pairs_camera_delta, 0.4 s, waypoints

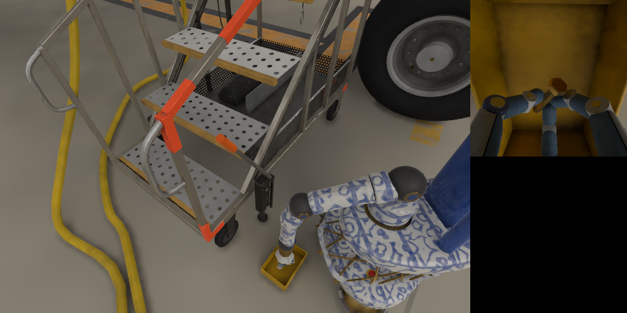R 258 566 1390, 9 66 74, 36 68 -64, 8, tips 0 -15 146, 8 6 143, -9 6 144. Camera 1483, -8 -67 -74

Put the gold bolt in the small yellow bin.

position x=+2 y=+21 z=+24 rotation rx=-0.3 ry=+0.2 rz=+0.5 grip=-8 thumb thumb_x=+1 thumb_y=+14 thumb_z=-7 index index_x=-4 index_y=-10 index_z=-4 middle middle_x=+0 middle_y=-7 middle_z=-2
